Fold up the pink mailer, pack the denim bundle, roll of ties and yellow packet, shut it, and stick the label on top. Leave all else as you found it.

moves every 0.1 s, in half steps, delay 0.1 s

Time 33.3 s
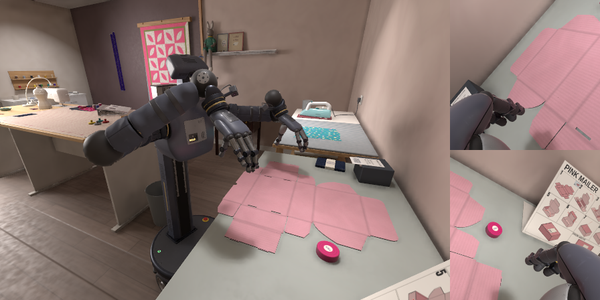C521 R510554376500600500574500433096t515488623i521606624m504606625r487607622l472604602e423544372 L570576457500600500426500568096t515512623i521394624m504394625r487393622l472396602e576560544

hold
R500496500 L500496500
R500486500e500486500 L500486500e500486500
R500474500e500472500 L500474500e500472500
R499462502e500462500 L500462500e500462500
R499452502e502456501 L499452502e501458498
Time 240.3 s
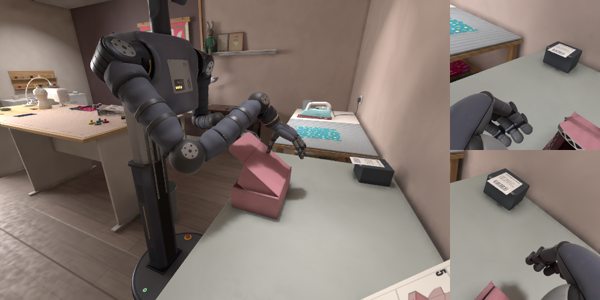C521 R558571429504598517598500480096t515488623i521606624m504606625r488607621l472604602e476551373 L535581456541569441417502445050t515489624i521422626m505425625r487422621l471422610e464565541

L574504538494524494500l501494499e577448582
L593506511493528502500t500499500e602456554
Rt501499500 L601508489492528506500e610464530
L602508470490526509500
L597510459490524511500
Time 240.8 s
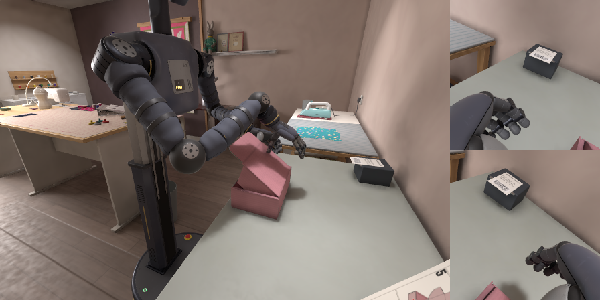C521 R558571429503598517598500480096t515488623i521606624m504606625r488607621l472604602e476551373 L558583459524564427405499467060t515491624i521416626m505416625r487415622l472413609e489552559

Rt501500499 L589510450495522509500
L577512448501520504500
L548508466502514501500e555492475
Rt500501500
Rt500502501
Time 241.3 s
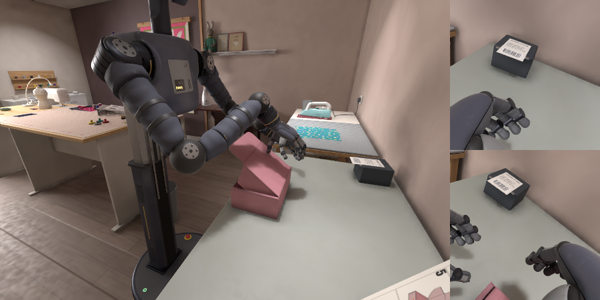C521 R558571429503598517598500480096t516488622i521606624m504606625r488607621l472604602e476551373 L574585450511563423402494481060t515490624i521416626m505416625r487415622l472413609e506550553

Rt500503501
Rt500504501
hold
Rt500501500 L501502496
hold
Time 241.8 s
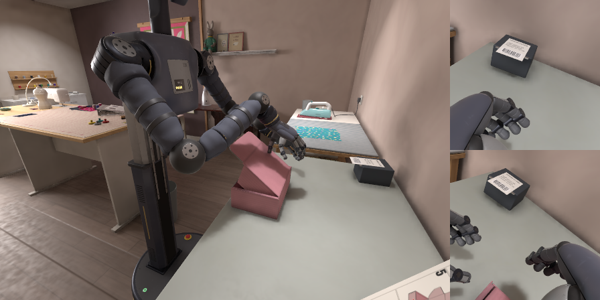C521 R558571429504598517598500480096t516493623i521606624m504606625r488607621l472604602e476551373 L574585450511563423402494481060t515490624i521416626m505416625r487415622l472413609e506550553

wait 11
Rt501499500
hold
hold
Rt501500500
hold
hold
Rt500499500
hold
hold
hold
hold
hold
hold
hold
hold
Rt499499499
hold
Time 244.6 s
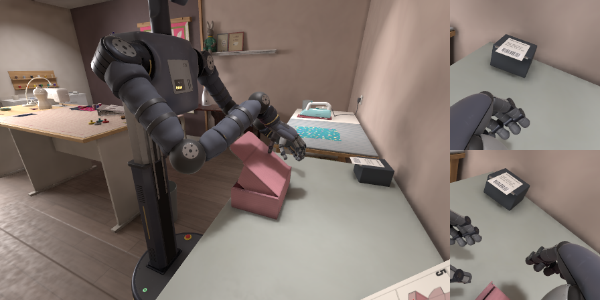C521 R558571429504598517598500480096t516493624i521606624m504606625r488607621l472604602e476551373 L574585449511563423402494481060t515490624i521416626m505416625r487415622l472413609e506550553

hold
Rt500500501
L498502495
L494506481500502500500
Rt500499499 L490510469500504500500
